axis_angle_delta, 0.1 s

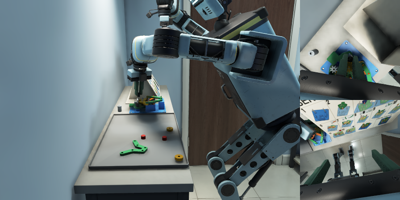R 398 -170 1145, 0 0 -100, 0 -100 0, 110. L 532 9 895, 11 -18 -98, -85 -53 0, 13. Base. Camera 406 1185 1181, 6 -96 -27, -100 -5 -3

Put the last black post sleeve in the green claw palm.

left position: 0.0 0.0 -0.6; gripper: 0.0
base: 0.0 0.0 0.0
